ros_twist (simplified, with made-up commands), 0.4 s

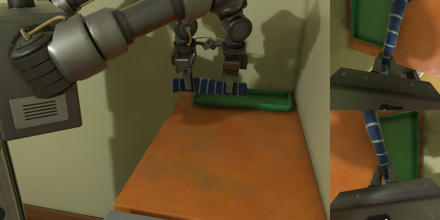R 618 -84 936, 11 22 -97, 61 75 24, 17. L 516 1 937, 19 15 -97, -61 -75 -24, 16. Base. Camera 37 -896 1283, 37 84 -40, 91 -41 -2

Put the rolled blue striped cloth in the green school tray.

right_twist: {linear: {x: 0.094, y: -0.006, z: -0.003}, angular: {x: 0.00, y: 0.00, z: 0.00}}
right_gripper: {position: 0.014}
left_twist: {linear: {x: 0.094, y: -0.006, z: -0.003}, angular: {x: 0.00, y: 0.00, z: 0.00}}
left_gripper: {position: 0.014}
cmd_vel: {linear: {x: 0.000, y: 0.000}, angular: {z: 0.000}}
